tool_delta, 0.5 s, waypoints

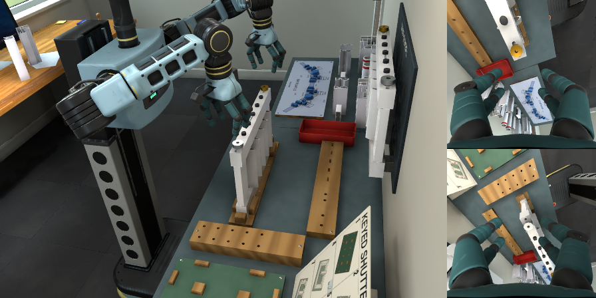R -39 491 846, 5 100 7, -75 -1 66, 59, tips 19 -38 131, 19 38 131, -19 38 131, -19 -38 131. L 92 522 1261, 6 100 7, -77 0 63, 60, tips 18 38 131, 19 -38 131, -19 -38 131, -19 37 131. Base. Camera 834, -6 56 83, 99 10 0

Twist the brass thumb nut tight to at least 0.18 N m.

R499501500500500500501t500500500i500500500m500500500r500500500 L455525472500500500501t500500500i500500500m500500500r500500500
